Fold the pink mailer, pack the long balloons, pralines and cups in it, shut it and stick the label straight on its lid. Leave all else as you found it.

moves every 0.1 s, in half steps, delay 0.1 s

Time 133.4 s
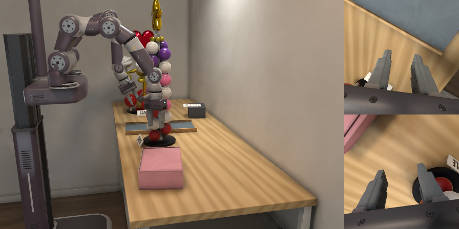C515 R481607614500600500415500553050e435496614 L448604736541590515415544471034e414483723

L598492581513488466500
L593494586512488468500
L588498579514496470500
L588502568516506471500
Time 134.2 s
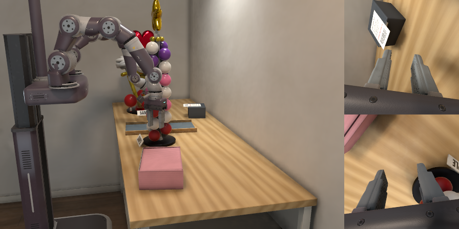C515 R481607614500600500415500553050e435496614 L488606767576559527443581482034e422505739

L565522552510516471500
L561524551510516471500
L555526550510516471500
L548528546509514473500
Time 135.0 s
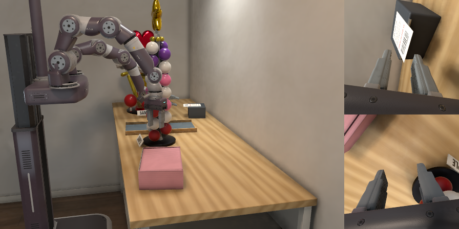C515 R481607614500600500415500553050e435496614 L508614784593531518469595499034e423538751

L502502498
L524516501500502500500
L546526503500504500500
L549520501
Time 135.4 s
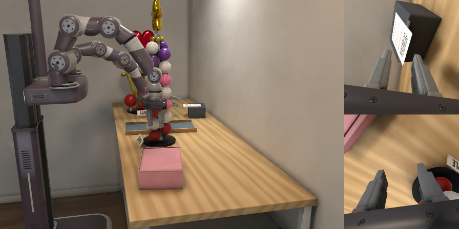C515 R480607614500600500415500553050e435496614 L512617785594531517469595500034e423542751

L539506498
L523498496
hold
hold
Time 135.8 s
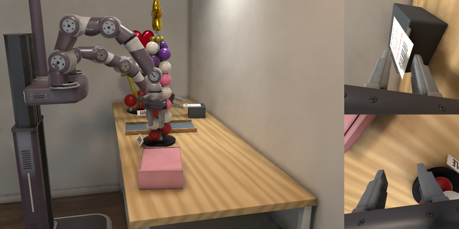C515 R481607614500600500415500553050e435496614 L520618785594531516469595500034e424551749

L498498500500500500492
L498498500
hold
L498496498500500500492
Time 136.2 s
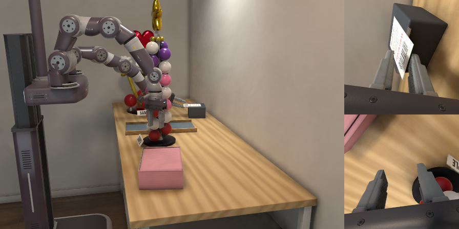C515 R481607614500600500415500553050e435496614 L520618785594531516469595500026e424551748

hold
L498498498500500500492
hold
L498496500500500498496
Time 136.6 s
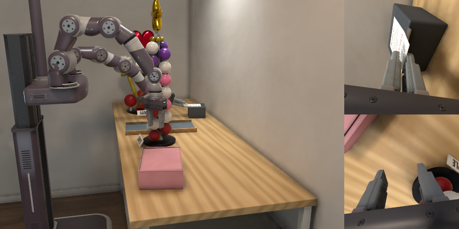C515 R481607614500600500415500553050e435496614 L520619785594531516469595500010e425551748

L496496499
L496498499500500500497
L498494498
L498478500
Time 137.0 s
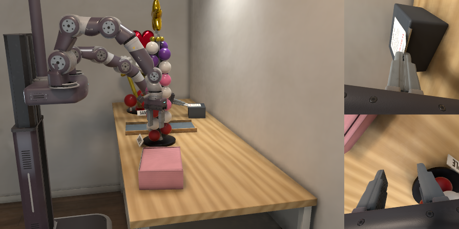C515 R481607614500600500415500553050e435496614 L520618785594530516469595500000e424551748

L496458499
L492444498500500500500
L488434498
L488434500
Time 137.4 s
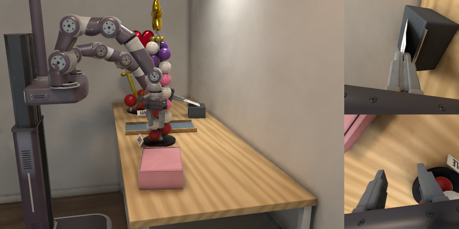C515 R481607614500600500415500553050e435496614 L519609785594530517469595500000e425542749

L490440500
L494462501
hold
L498496500
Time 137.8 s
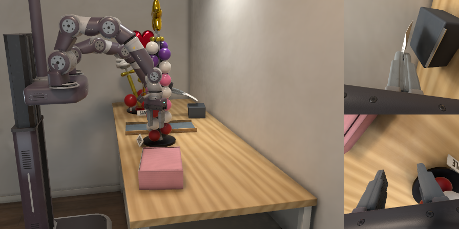C515 R481607614500600500415500553050e435496614 L517600785594531516469595500000e425530750

hold
hold
hold
L498496498
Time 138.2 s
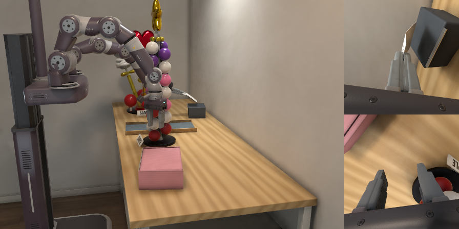C515 R481607614500600500415500553050e435496614 L517600785594531516469595500000e425530750

L496494497
hold
hold
hold
L491488453499500504500
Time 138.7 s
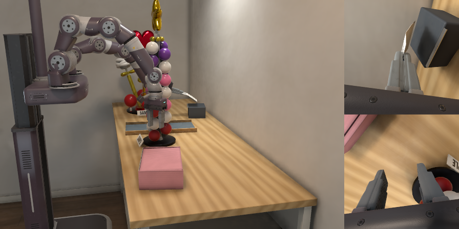C515 R481607614500600500415500553050e435496614 L517599784594531516469595500000e425529750

L482480407496498509500
L475476391495498515500
L467478389497498518500
L457482396494498519500
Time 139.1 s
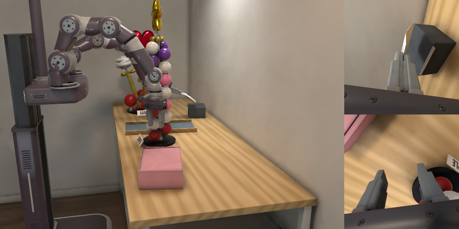C515 R481607614500600500415500553050e435496614 L514596769592537516463593498000e427517742

L449482398494500521500
L442484403493500523500
L434486403493500525500
L425486406493500527500
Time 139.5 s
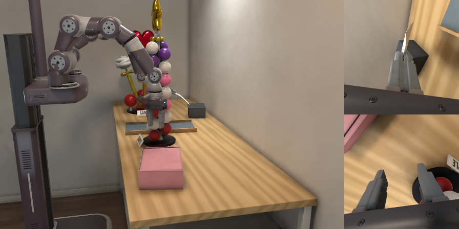C515 R481607614500600500415500553050e435496614 L503593747585551516450586493000e425501728

L418486408493500527500
L412490409492504529500
L407492404494510529500
L401494405496516530500
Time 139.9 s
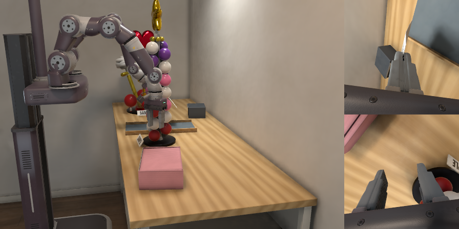C515 R481607614500600500415500553050e435496614 L486590727573567512433574489000e419487716

L392494407496520532500
L384496414497522534500
Re498500500 L377498423497522534500e458454465
L370498434499522535500
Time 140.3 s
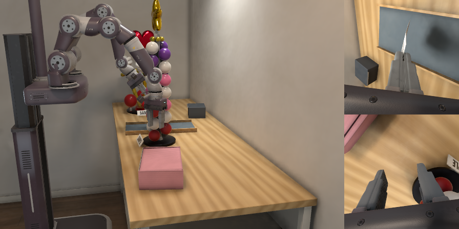C515 R481607614500600500415500553050e435496614 L464589707557582502418557498000e409476706

L376498447502522533500
L420500470500514522500
L469500490
hold
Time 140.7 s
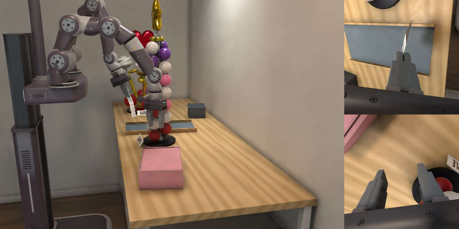C515 R480607614500600500415500553050e435497614 L440589696538592496408539510000e401469700

hold
hold
hold
L496498499
